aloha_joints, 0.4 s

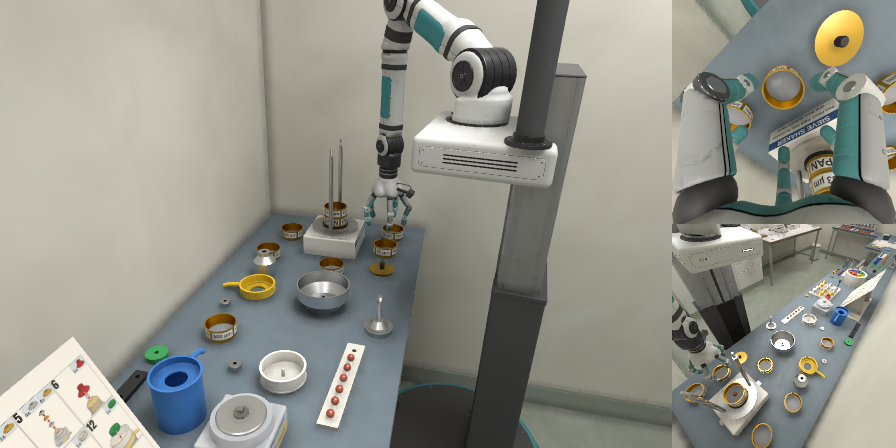R joints 40 57 124 -2 -1 -46, 331 -225 129, 0 0 -100, 99 15 0, 102, tips 0 -59 147, 56 -18 147, 35 48 147, -35 47 147, -56 -18 147. Torso joints 918. Base. Camera -49 1170 749, 34 -85 -41, -93 -38 1
[0.693, 0.994, 2.158, -0.032, -0.011, -0.807, 0.64, 0.000, -0.059, 0.147, 0.056, -0.018, 0.147, 0.035, 0.048, 0.147, -0.035, 0.047, 0.147, -0.056, -0.018, 0.147, 0.918, 0.000, 0.000, 0.000]

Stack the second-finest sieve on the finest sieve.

[0.697, 1.114, 2.090, 0.010, -0.063, -0.853, 0.65, 0.000, -0.059, 0.147, 0.056, -0.018, 0.147, 0.035, 0.048, 0.147, -0.034, 0.048, 0.147, -0.056, -0.019, 0.147, 0.919, 0.000, 0.000, 0.000]
